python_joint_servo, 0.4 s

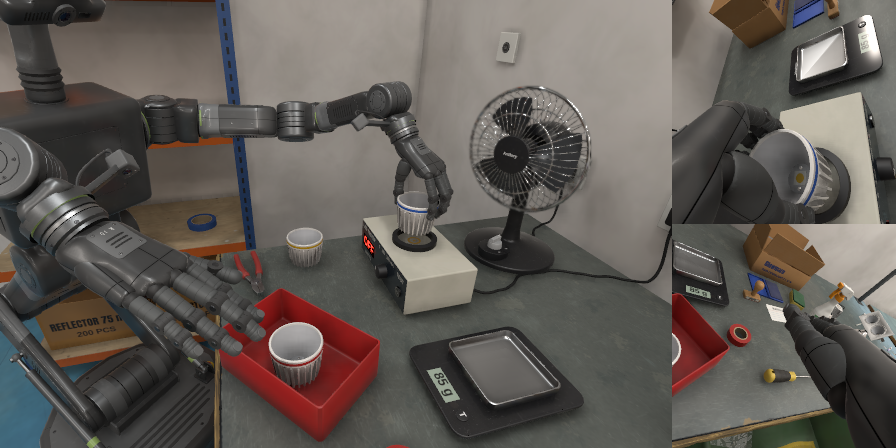R joints 104 51 -81 106 -118 67 -131, 595 -185 215, 20 4 -98, 96 19 20, 28, tips 55 104 74, 26 141 101, 4 153 102, -17 142 101, -40 122 85. L joints 93 44 -62 64 76 -72 -2, 682 325 177, 0 0 -100, -95 32 0, 73, tips 15 -3 125, 21 -89 125, 3 -92 125, -13 -88 122, -27 -84 111. Torso joints 186. Camera 889 -369 512, -44 77 -47, 87 50 1
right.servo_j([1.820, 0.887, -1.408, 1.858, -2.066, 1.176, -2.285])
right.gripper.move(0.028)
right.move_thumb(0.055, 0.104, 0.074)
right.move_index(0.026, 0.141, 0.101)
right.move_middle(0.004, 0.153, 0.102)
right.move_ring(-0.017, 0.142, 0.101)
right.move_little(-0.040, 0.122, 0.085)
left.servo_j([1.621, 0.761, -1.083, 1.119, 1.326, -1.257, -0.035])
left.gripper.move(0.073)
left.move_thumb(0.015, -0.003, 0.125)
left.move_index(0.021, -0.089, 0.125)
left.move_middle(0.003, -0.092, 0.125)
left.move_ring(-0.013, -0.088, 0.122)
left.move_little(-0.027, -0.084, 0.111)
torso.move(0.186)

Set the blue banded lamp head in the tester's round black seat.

right.gripper.move(0.027)
right.move_index(0.026, 0.140, 0.101)
right.move_middle(0.004, 0.153, 0.103)
right.move_ring(-0.017, 0.141, 0.101)
left.servo_j([1.621, 0.757, -1.083, 1.107, 1.324, -1.251, -0.044])
left.gripper.move(0.058)
left.move_thumb(0.017, -0.059, 0.111)
left.move_index(0.020, -0.055, 0.120)
left.move_middle(0.004, -0.072, 0.122)
left.move_ring(-0.012, -0.080, 0.121)
left.move_little(-0.028, -0.088, 0.109)
